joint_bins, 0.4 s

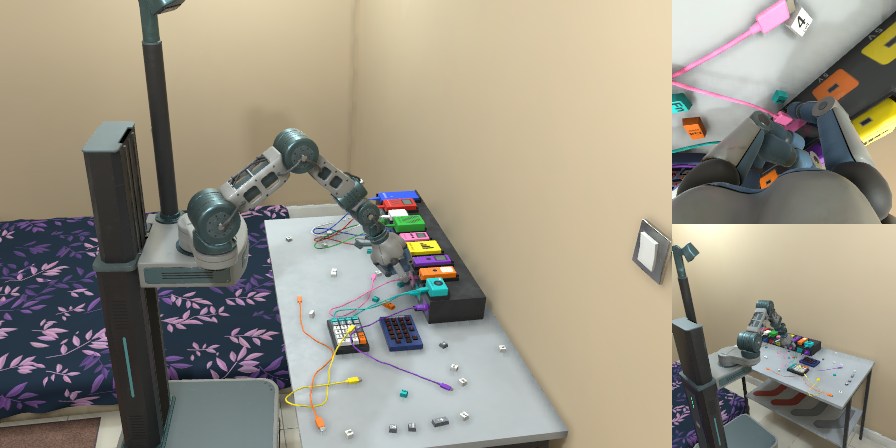R joints 71 -93 50 93 7 8 11, 638 13 41, 49 7 -87, 86 12 50, 0, tips 0 21 128, 20 0 158, 0 -19 95, -21 0 158. Torso joints 582. Base. Camera 322 -1707 1115, 6 89 -46, 100 -6 2

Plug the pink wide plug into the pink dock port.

138 114 124 145 133 110 134 0 128 128 128 128 128 128 128 128 128 128 128 128 128 128 128 128
